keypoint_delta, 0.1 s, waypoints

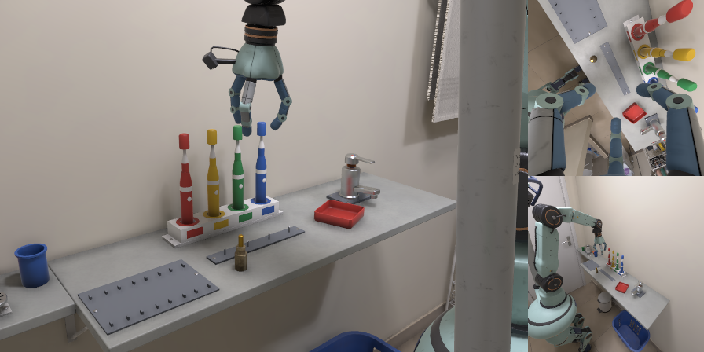R -17 183 879, -7 99 10, 27 -8 96, 67, tips 0 -42 147, 36 21 147, -36 21 147. Base. Camera 466, 0 31 95, 100 -1 0

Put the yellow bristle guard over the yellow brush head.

done
